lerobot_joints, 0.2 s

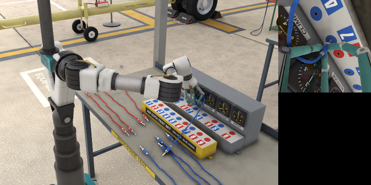R joints 89 51 -101 105 61 -65 -57, 703 -257 116, 44 -1 -90, -44 87 -22, 12, tips 0 -12 199, 12 7 199, -10 6 199. Torso joints 379. Base. Camera -408 -1311 1020, 49 72 -49, 83 -56 1
{"j1.pos": 89.2, "j2.pos": 51.3, "j3.pos": -101.1, "j4.pos": 105.1, "j5.pos": 61.4, "j6.pos": -64.7, "j7.pos": -57.4, "grip.pos": 7, "thumb_x.pos": 0.0, "thumb_y.pos": -11.6, "thumb_z.pos": 199.0, "index_x.pos": 11.8, "index_y.pos": 7.5, "index_z.pos": 199.1, "middle_x.pos": -10.2, "middle_y.pos": 6.0, "middle_z.pos": 199.0, "t1.pos": 378.6, "forward.pos": 0.0, "left.pos": 0.0, "turn_left.pos": 0.0}

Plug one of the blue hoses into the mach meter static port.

{"j1.pos": 88.7, "j2.pos": 51.3, "j3.pos": -101.5, "j4.pos": 105.0, "j5.pos": 60.9, "j6.pos": -64.2, "j7.pos": -57.1, "grip.pos": 0, "thumb_x.pos": 0.0, "thumb_y.pos": 4.7, "thumb_z.pos": 193.2, "index_x.pos": -8.9, "index_y.pos": -5.4, "index_z.pos": 190.3, "middle_x.pos": 9.1, "middle_y.pos": -5.3, "middle_z.pos": 190.2, "t1.pos": 378.7, "forward.pos": 0.1, "left.pos": 0.0, "turn_left.pos": 0.0}
